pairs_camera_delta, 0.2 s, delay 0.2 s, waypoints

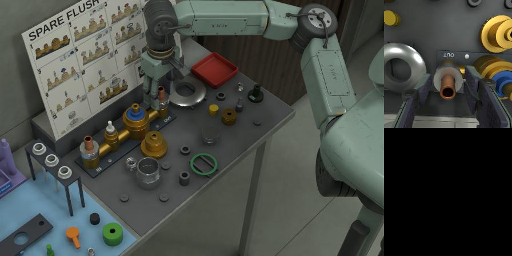R -80 -84 1601, -4 65 76, -66 55 -51, 50. Camera 1246, 4 -65 -76

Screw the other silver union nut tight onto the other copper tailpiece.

position x=+0 y=+0 z=+0 rotation rx=-0.2 ry=+3.5 rz=+3.7 grip=-14
